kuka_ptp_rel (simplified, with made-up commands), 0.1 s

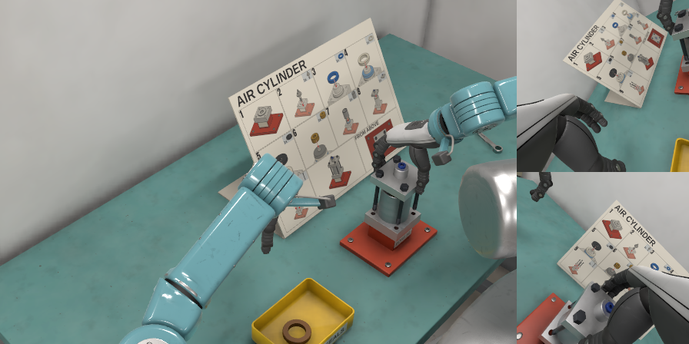R joints 145 38 -106 120 86 -69 71, 514 -101 166, 0 0 -100, 97 23 0, 70, tips 15 4 125, 24 89 126, 6 89 125. L joints 117 54 -73 120 80 -86 50, 526 189 172, 0 0 -100, -96 28 0, 57, tips 15 -10 124, 21 -83 126, 4 -83 125. Torso joints 149. Base. Camera -159 616 1005, 64 -40 -66, -52 -85 0

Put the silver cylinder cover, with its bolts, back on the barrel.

R: PTP_REL {A1 -0.01, A2 -0.21, A3 -0.04, A4 0.02, A5 -0.12, A6 -0.10, A7 0.46}
R: GRIP(54.9)
L: GRIP(58.1)
